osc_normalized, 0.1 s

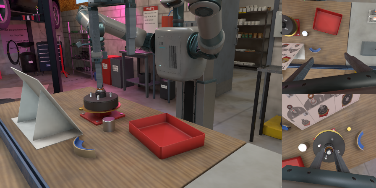R 549 -43 173, 0 0 -100, -52 -85 0, 40. L 709 380 378, 0 0 -100, -24 97 0, 128. Camera 1043 963 437, -57 -77 -28, -80 60 -2

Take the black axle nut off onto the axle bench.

[0.006, 0.001, -0.004, 0.001, 0.000, -0.349, 0.37, 0.000, 0.000, 0.000, 0.000, 0.000, 0.000, -1.00]
